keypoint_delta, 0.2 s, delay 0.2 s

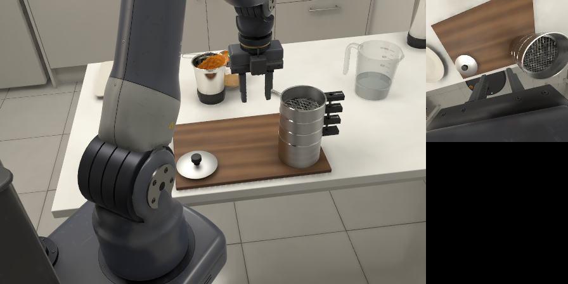R 63 559 836, 1 100 0, 100 -1 9, 44. Base. Camera 769, -4 64 77, 100 6 0

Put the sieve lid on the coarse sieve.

R411547491499499500499500500
